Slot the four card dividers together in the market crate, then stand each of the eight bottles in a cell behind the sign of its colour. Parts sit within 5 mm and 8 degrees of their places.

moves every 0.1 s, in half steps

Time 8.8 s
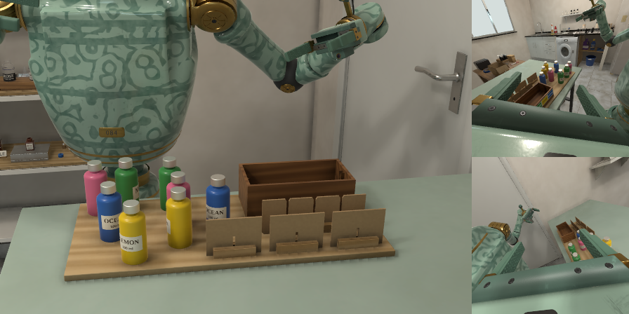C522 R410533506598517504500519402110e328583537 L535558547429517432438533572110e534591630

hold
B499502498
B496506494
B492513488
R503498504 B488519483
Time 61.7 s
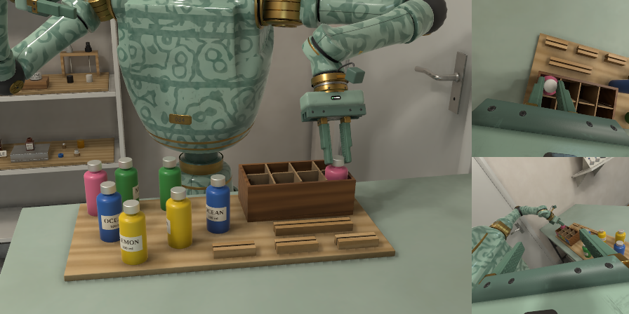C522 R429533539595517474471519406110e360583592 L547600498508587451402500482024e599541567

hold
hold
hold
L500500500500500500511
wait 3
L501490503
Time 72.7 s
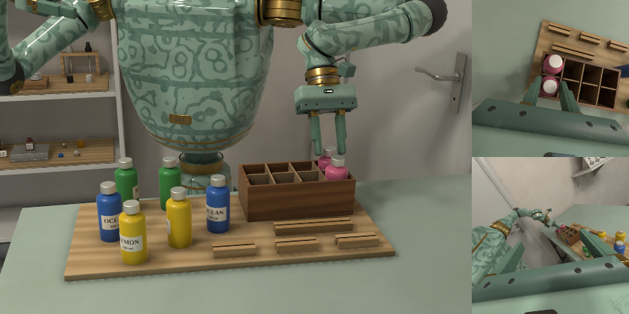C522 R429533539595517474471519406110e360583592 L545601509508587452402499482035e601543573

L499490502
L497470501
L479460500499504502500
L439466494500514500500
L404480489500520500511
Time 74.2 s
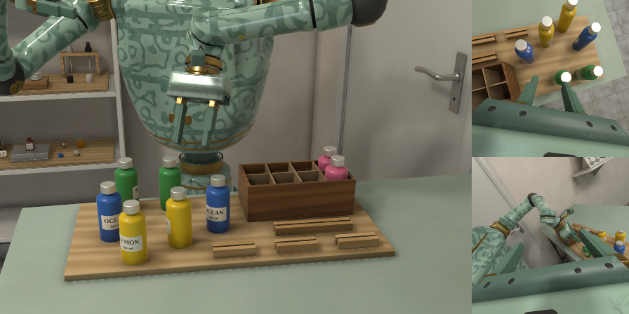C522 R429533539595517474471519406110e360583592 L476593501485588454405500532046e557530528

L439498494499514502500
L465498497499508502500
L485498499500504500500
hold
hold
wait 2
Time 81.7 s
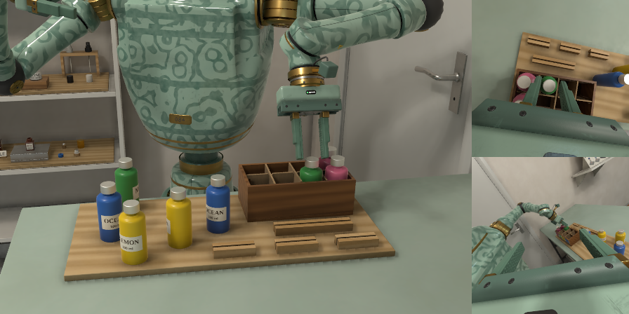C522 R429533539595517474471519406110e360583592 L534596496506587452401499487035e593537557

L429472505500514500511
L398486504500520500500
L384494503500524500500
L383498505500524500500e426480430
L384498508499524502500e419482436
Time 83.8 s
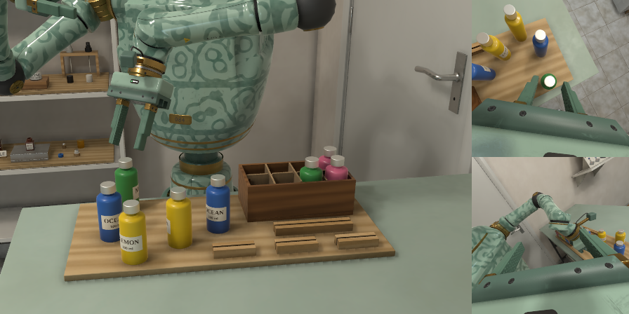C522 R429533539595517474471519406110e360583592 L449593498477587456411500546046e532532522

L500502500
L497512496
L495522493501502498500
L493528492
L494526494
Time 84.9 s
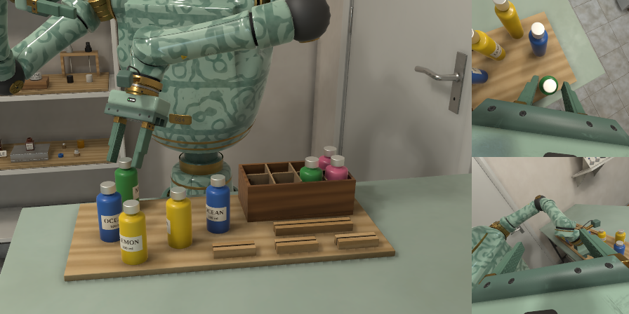C522 R429533539595517474471519406110e360583592 L448601497477587457412500547046e530537522

L500500500
hold
hold
L502494501
L502476501500500500494
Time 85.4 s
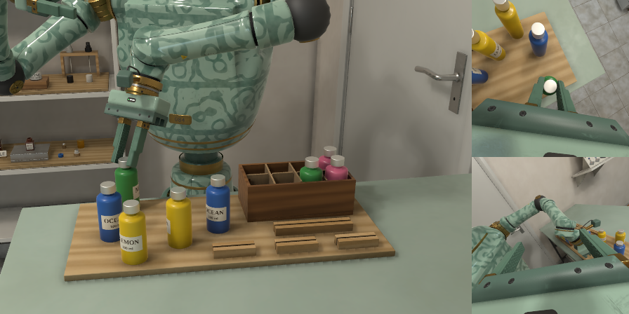C522 R429533539595517474471519406110e360583592 L448601496477587457412500547024e530537522

L504454502
L516428504500496500500
L534410505500492500500
L560412507500488500500
L579424509500484500500
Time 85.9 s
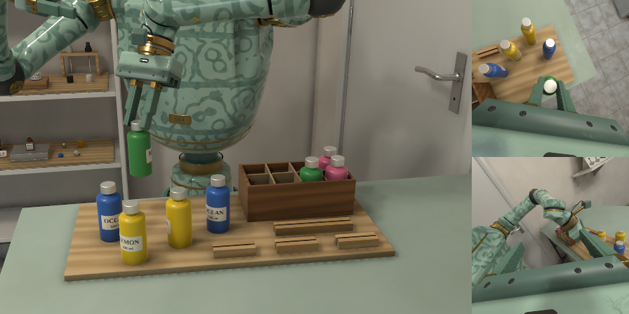C522 R429533539595517474471519406110e360583592 L457581498480587456409499541024e537526524

L597444509500480500500
L607460512501478498500e586466531
L611474513501476498500
L613482514501474498500
L616492513501476498500
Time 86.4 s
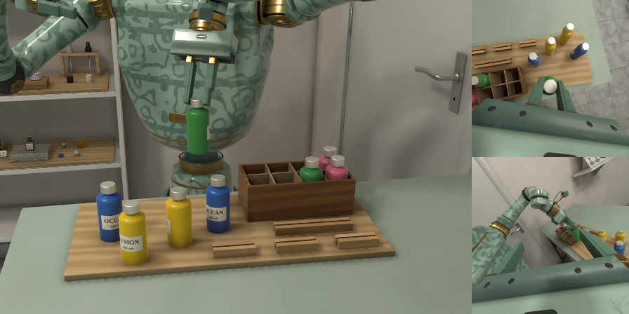C522 R429533539595517474471519406110e360583593 L485573501489587453402499522024e559519532

L616496513501476498500
L618500514500474500500
L617500515500474500500
L617498515501476498500
L615498515501476498500
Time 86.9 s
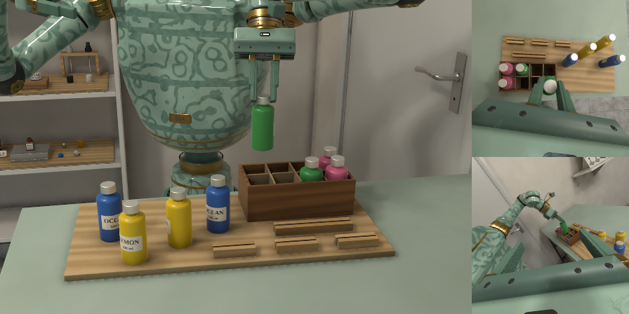C522 R429533539595517474471519406110e360583593 L515573505499588452400499501024e583524547

L604500513499476497500
L591500513499480497500
L568500509500486500500
L545498506500490500500
L521498502
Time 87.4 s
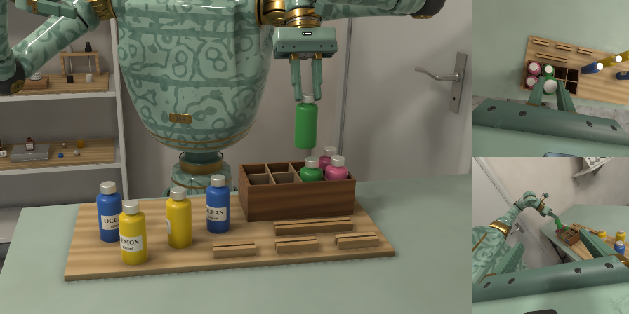C522 R429533539595517474471519406110e360583593 L533573508505588452401499487024e595532561

L506500501
L502500501
hold
hold
hold
hold
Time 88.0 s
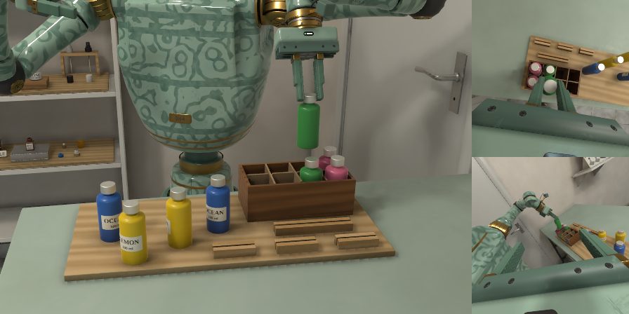C522 R429533539595517474471519406110e360583593 L533573508506588452401499487024e596532562

L497516501
L496534500501500503500
L497544501
L499546502
L499540502
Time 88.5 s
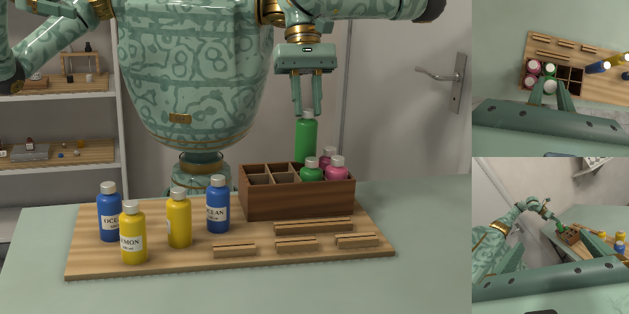C522 R429533539595517474471519406110e360583593 L533582508505588453401498487024e596535562

L499536502
L499544502
L501556503
L500554500
L500546500
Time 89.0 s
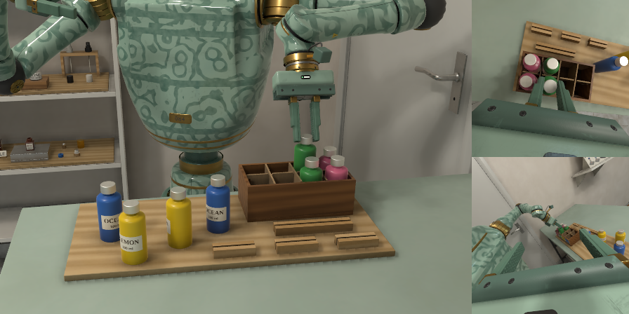C522 R429533539595517474471519406110e360583593 L533595508505588453401499487024e596538561

L499534502
L501524503
L501512503
hold
hold
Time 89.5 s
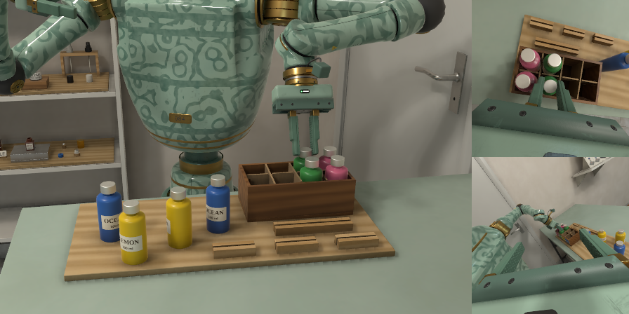C522 R429533539595517474471519406110e360583593 L533600508505588452401499487024e595539560

L500500500500500500511
hold
hold
hold
L500496500
L500478500
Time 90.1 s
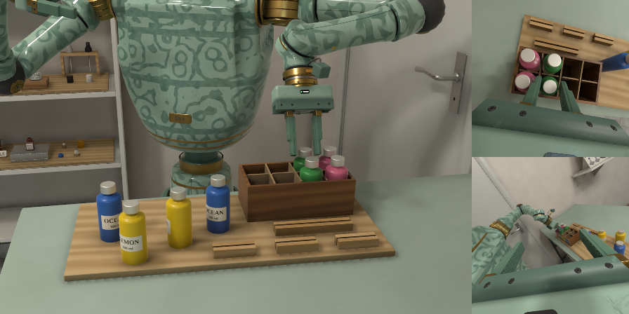C522 R429533539595517474471519406110e360583593 L533600508505588452401499487035e595539560

Re498500499 L495462497e498482499
L468460478500506500500
L437470457498512499511
L415482443498514499500
L411490438498514499500
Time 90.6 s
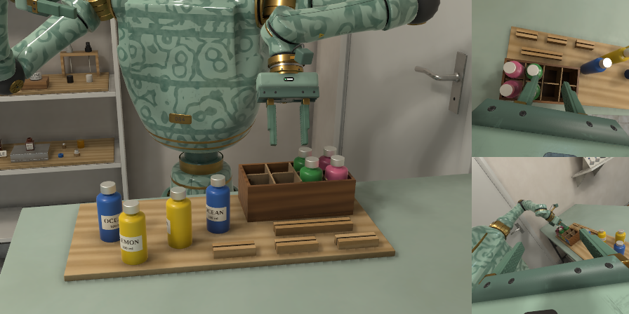C522 R429533539595517474471519406110e360583592 L522592499502587451400499493046e587532550

L411494438500516500500
L410496440499516502500e422480437
L410498440497516501500e423486445
L409496437497516501500
L408498439497516501500
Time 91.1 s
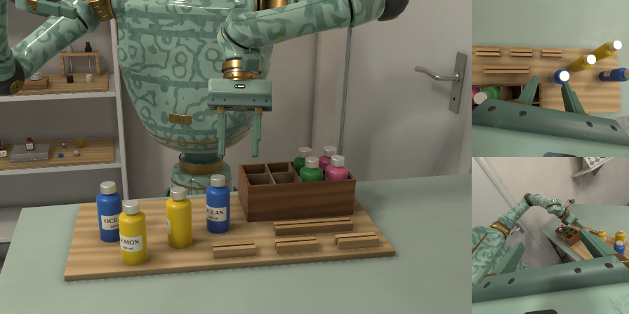C522 R429533539595517474471519406110e360583592 L498591483496587451400500507046e566529533

L410500440496516503500
L413500439496516503500
L411500438497516501500
L411502438497516501500
L412502441497516501500
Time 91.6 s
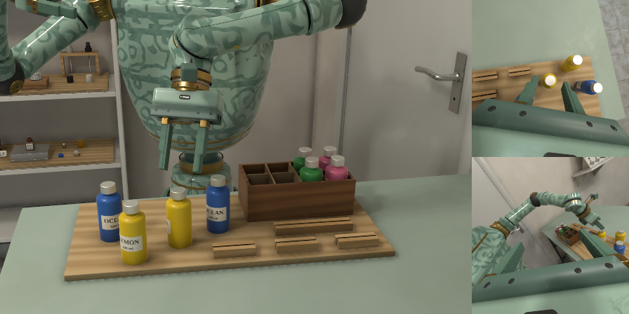C522 R429533539595517474471519406110e360583592 L475591466489586450402500521046e544531524

L420504445497514501500
L432506454496512503500
L453506465496508503500
L471506478497506501500
L488502489
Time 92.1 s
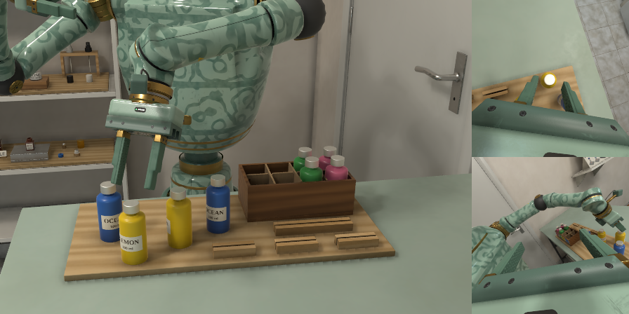C522 R429533539595517474471519406110e360583592 L460593455484585450405500530046e527536522

L497502496
hold
hold
hold
L500512496
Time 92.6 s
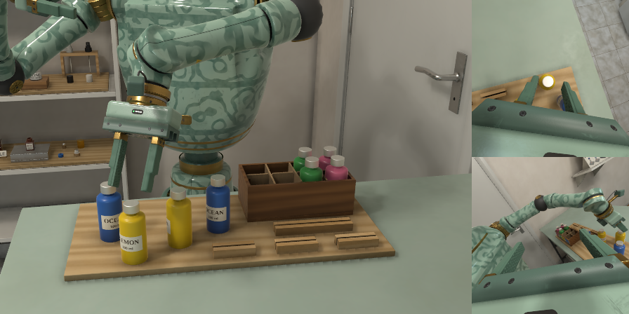C522 R429533539595517474471519406110e360583592 L459593454484585450405500530046e526536522

L500524491
L499530488
L500526491498500499500
L500522496
L501518498
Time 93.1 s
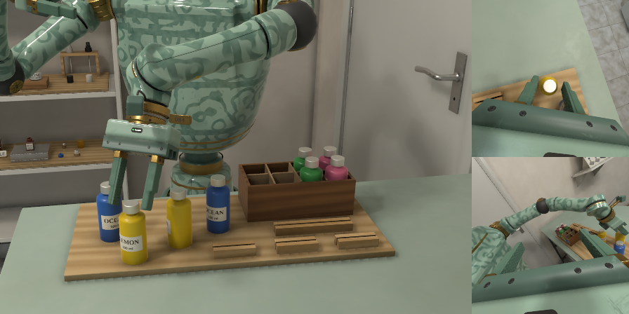C522 R429533539595517474471519406110e360583592 L459600452484585449405501530046e524541522

hold
hold
L499498502
hold
L501498503500500500474
L502498501
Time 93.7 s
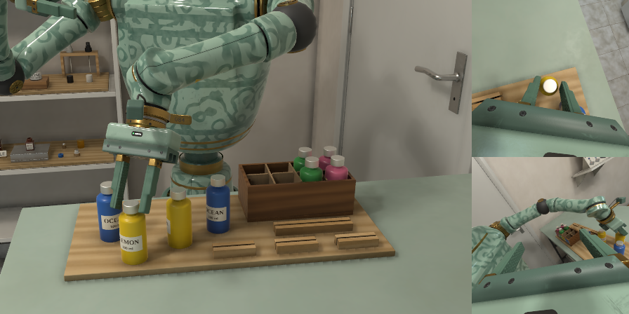C522 R429533539595517474471519406110e360583592 L459601452484585449405501530025e524541522

hold
hold
L499496502
L499478502500500500495
L502454501
L507426504
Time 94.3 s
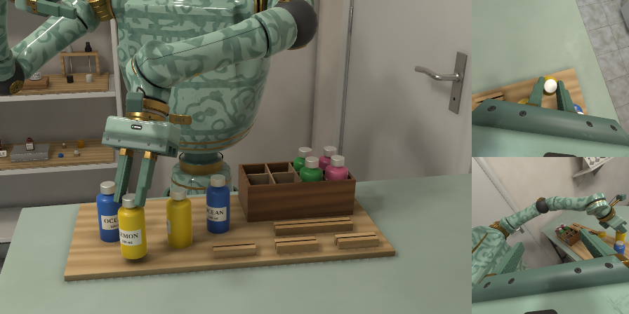C522 R429533539595517474471519406110e360583592 L459597452484585449405501530024e524539522

L513406509500498500500
L527398517500494500500
L540404526500492500500
L562426541500490500500
Re500500500 L580450550500486500500e583454520
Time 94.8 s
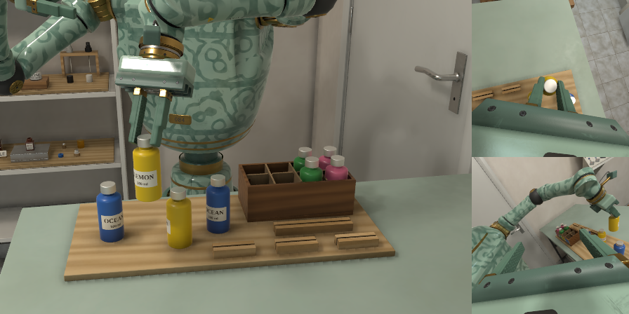C522 R428533539595517474471519406110e360583592 L467574457487585448403500525024e535525524

L590474556500484500500e591468522
L593490559503484499500e591478529
L594500562503484499500
L594500562503482499500
L596500561501482498500
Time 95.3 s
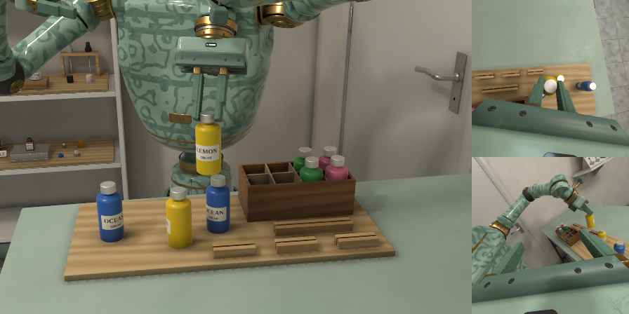C522 R429533539595517474471519406110e360583593 L491571473494585448401499511024e559519532

L596500561500482500500
L595502563502482501500
L594504562503484499500
L586504556501484498500
L575506547501486498500
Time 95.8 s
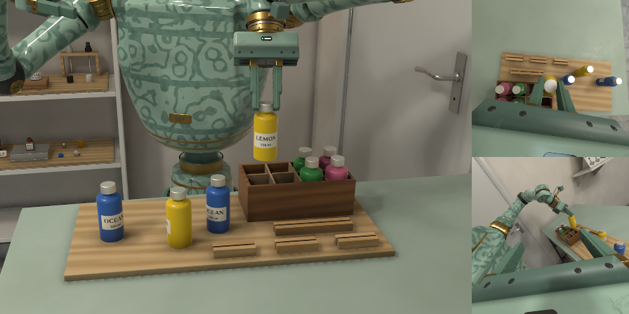C522 R429533539595517474471519406110e360583593 L514571489501585447400499497024e580522545

L553506536500490500500
L533508523502494501500
L517506511
hold
hold
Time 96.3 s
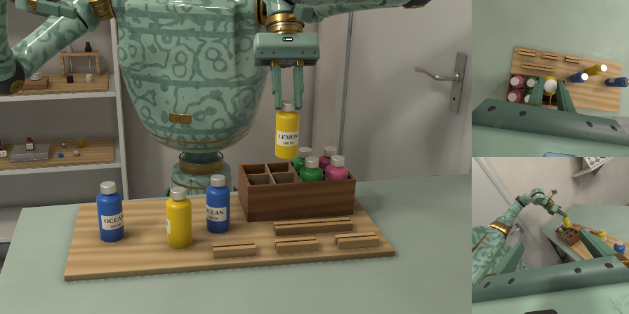C522 R429533539595517474471519406110e360583593 L522573494503586448400499492024e586525551

hold
hold
L500516500
L503534499498498499500
L503546499
L500546500500500500500
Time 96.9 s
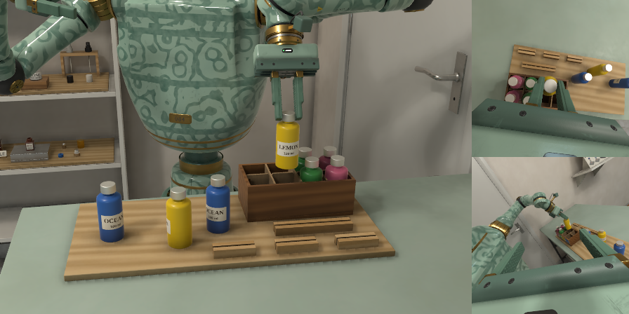C522 R429533539595517474471519406110e360583593 L523579494504585448400499491024e586527550

L499542502
L499536502
L502544501e500512496
L502556501e498512495
L502556501
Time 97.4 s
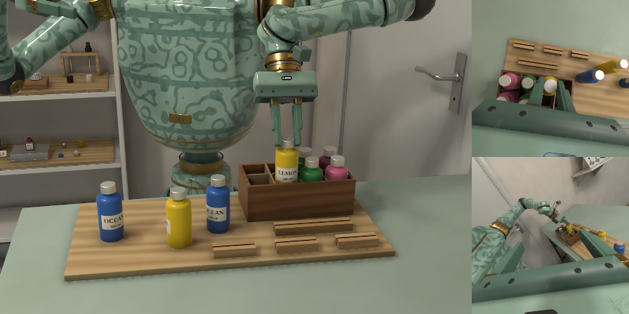C522 R429533539595517474471519406110e360583592 L523592494504585448400499491024e586531548

L501548503
L501534503
L501524503
L499512502
hold
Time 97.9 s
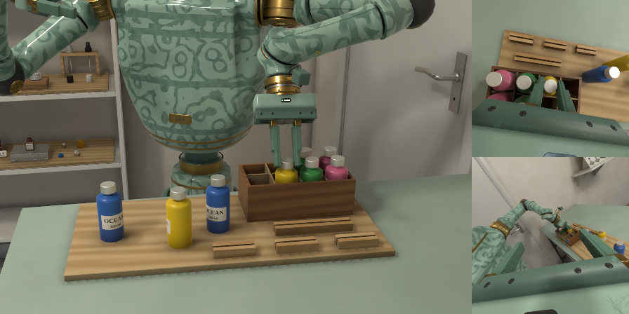C522 R429533539595517474471519406110e360583592 L523600494504585448400500491024e585534547

hold
L500500500501500503511
hold
hold
hold
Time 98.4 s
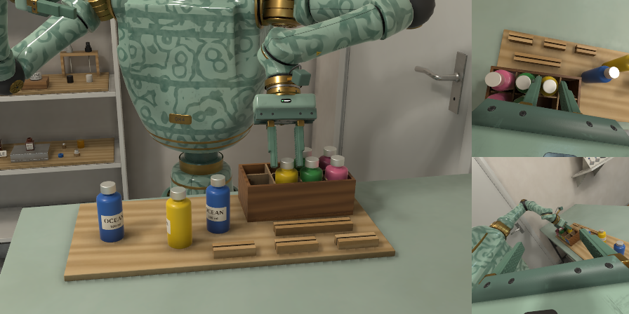C522 R429533539595517474471519406110e360583592 L523601494504585448400499491035e585534547

L501490503
L501472503
L482462490500504500500
L452466472501510498500
L425478457501516498511
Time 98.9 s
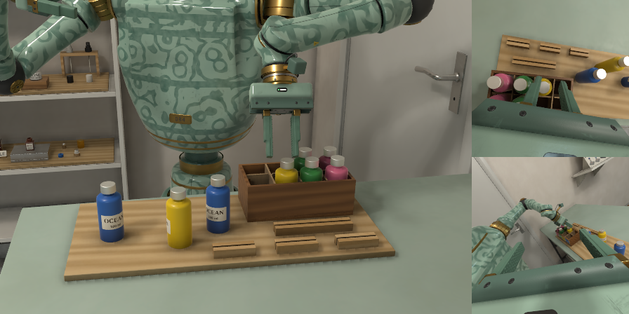C522 R429533539595517474471519406110e360583592 L519594491502586448400499495035e582532545

L411490450500518500500e428482443
L410496449500518500500e427486447
L409498450500520500500e420492450
L407500449502520501500
L410500449502520501500
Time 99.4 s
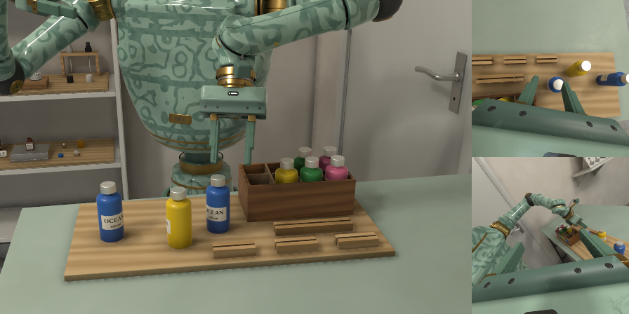C522 R429533539595517474471519406110e360583592 L495593477494586449401500511046e563529531

L415500452500518500500
L425500457500516500500
L440498468500512500500
L461498479499508502500
L479498489497506501500
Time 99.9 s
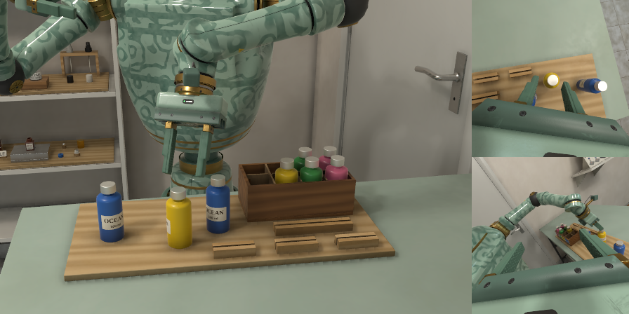C522 R429533539595517474471519406110e360583592 L478593467488587451403500523046e547530525

L493500496
L498500499
hold
hold
hold
L499510497
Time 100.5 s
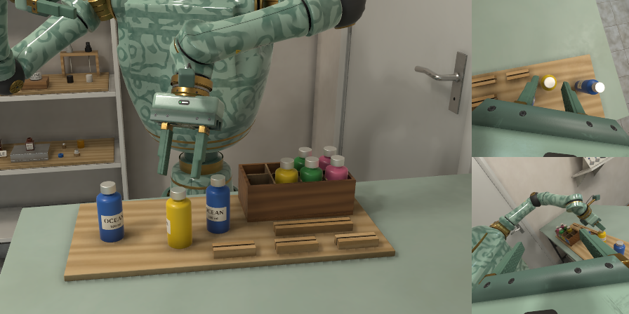C522 R429533539595517474471519406110e360583592 L477593466488586451403500525046e546531525

L497524494502500501500
L496530491
L497528494
L499524497
L500518500
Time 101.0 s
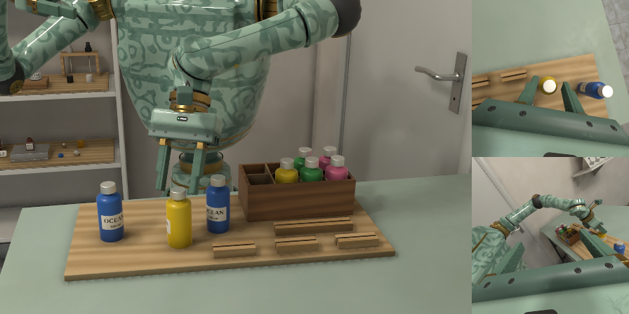C522 R429533539595517474471519406110e360583592 L476600464487587451403500525046e544535524

hold
hold
hold
L499498502500500500474
hold
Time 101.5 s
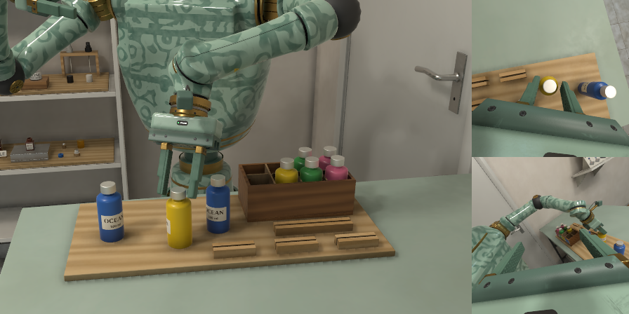C522 R429533539595517474471519406110e360583592 L476601465488586451403500525026e544536524

hold
L502500501
L502488501
L502470501500500500495
L504442502
L506416506500498500500
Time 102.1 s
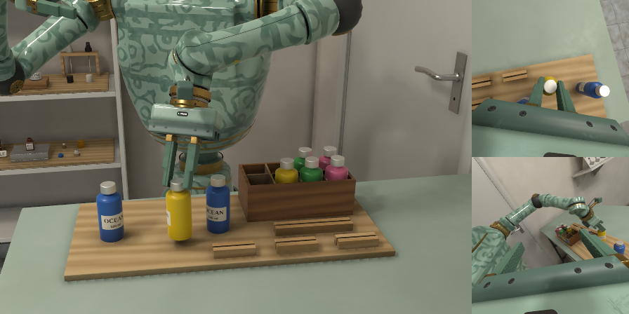C522 R429533539595517474471519406110e360583592 L476596465487587451403500525024e545533524

L513402514e514440512
L523400521498496499500
L538412534498492499500
L557434549500486500500
L571460561503484499500
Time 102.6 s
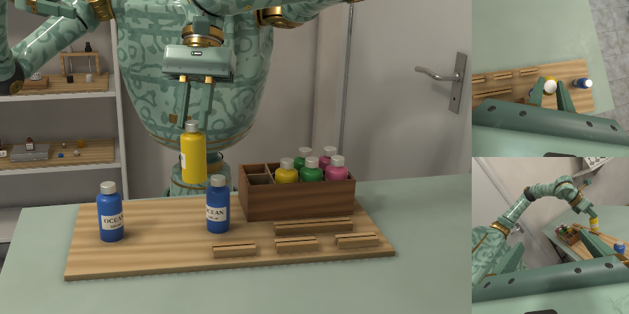C522 R429533539595517474471519406110e360583592 L484573472490586450402500519024e554519530

L579484568503484499500
L582496572501482498500
L583500574501482498500
L583500574501482498500
L583502574500482500500
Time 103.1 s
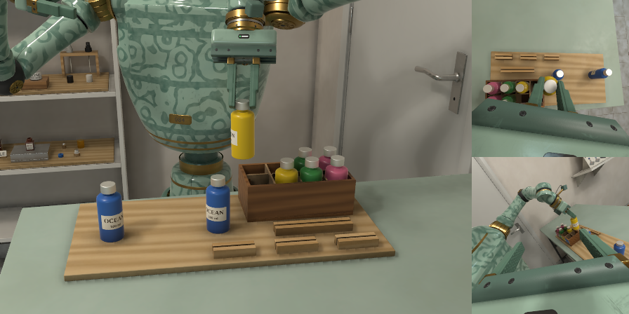C522 R429533539595517474471519406110e360583592 L504571491498587450400500504024e573518541

L578504570502482501500
L570506563503484499500
L556506548501488498500
L536508533501492498500
L520506518
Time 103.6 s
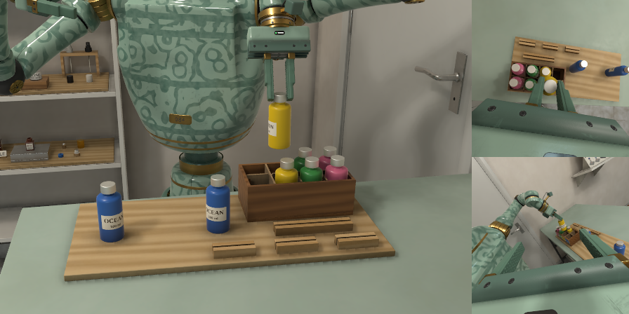C522 R429533539595517474471519406110e360583592 L520572505503587450400499492024e587523552

L507504508
L501502503500498500500
hold
hold
L502498501
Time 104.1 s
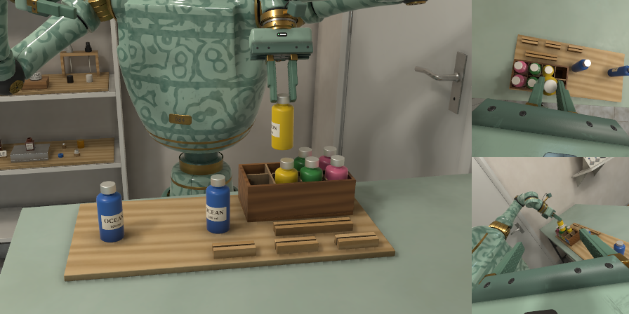C522 R429533539595517474471519406110e360583592 L521573506504587451400500491024e587524552

hold
hold
hold
L498516499e499502497
L496534498499502502500e497508496
L496544498e498514495
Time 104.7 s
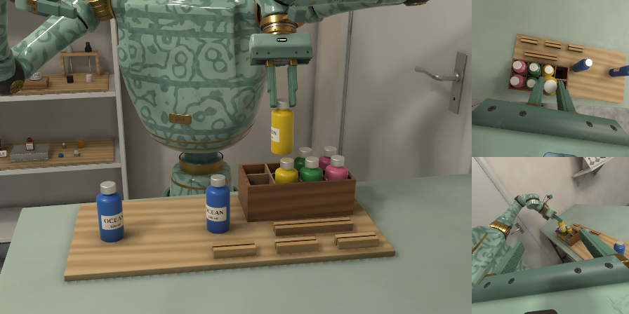C522 R429533539595517474471519406110e360583592 L521577505504587451400499491024e587524552

L497544501e498512495
L499540502
L501536503
L501544503502500501500
L502556501
